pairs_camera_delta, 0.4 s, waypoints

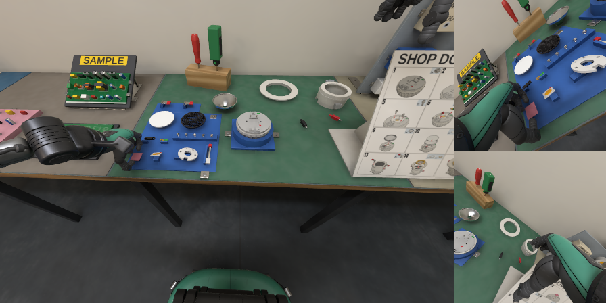R 294 -216 271, 1 62 79, 5 -79 61, 96, tips 15 -12 123, 21 106 124, 4 106 125, -13 107 122, -28 104 102. L -274 18 490, 0 61 79, -5 79 -61, 22, tips 17 -21 106, 17 -73 107, 6 -44 74, -10 -40 66, -21 -39 60. Base. Head 3 37. Camera 1183, -1 -62 -78

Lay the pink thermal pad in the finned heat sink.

R: position x=+0 y=+0 z=+0 rotation rx=+0.1 ry=+0.1 rz=-0.2 thumb thumb_x=+0 thumb_y=+0 thumb_z=+0 index index_x=+0 index_y=+0 index_z=+0 middle middle_x=+0 middle_y=+0 middle_z=+0 ring ring_x=+0 ring_y=+0 ring_z=+0 little little_x=+0 little_y=+0 little_z=+0 | L: position x=+0 y=+0 z=+0 grip=-8 thumb thumb_x=+0 thumb_y=-5 thumb_z=+0 index index_x=+1 index_y=+7 index_z=+0 middle middle_x=+0 middle_y=+0 middle_z=+0 ring ring_x=+0 ring_y=+0 ring_z=+0 little little_x=+0 little_y=+0 little_z=+1 | base forward=+0 left=+1 turn_left=+0.0 | head pan=+0.0 tilt=-0.2
